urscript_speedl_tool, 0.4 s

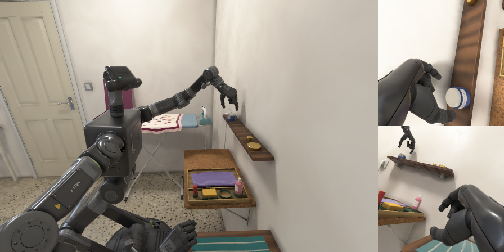R -7 565 424, 57 49 66, 49 -85 21, 21, tips 15 22 124, 15 72 125, 6 43 74, -10 40 66, -21 39 60. L 232 260 946, 24 94 24, -73 1 69, 46, tips 15 -5 125, 15 -89 126, 6 -44 74, -10 -41 66, -22 -39 59. Base. Camera 643, -1 36 93, 100 2 0

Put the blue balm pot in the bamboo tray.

speedl(in_tool([0.001, 0.000, -0.001, 0.00, 0.00, 0.00]), a=5) # right
rq_move(200) # right
set_thumb([0.000, 0.000, 0.000]) # right
set_index([0.000, 0.000, 0.000]) # right
set_middle([0.000, 0.000, 0.000]) # right
set_ring([0.000, 0.000, 0.000]) # right
set_little([0.000, 0.000, 0.000]) # right
speedl(in_tool([0.000, 0.003, 0.087, 0.00, 0.00, 0.00]), a=5) # left
rq_move(132) # left
set_thumb([0.000, 0.000, 0.000]) # left
set_index([0.000, 0.000, 0.000]) # left
set_middle([0.000, 0.000, 0.000]) # left
set_ring([0.000, 0.000, 0.000]) # left
set_little([0.000, 0.000, 0.000]) # left
set_base([0.000, 0.000, 0.000])
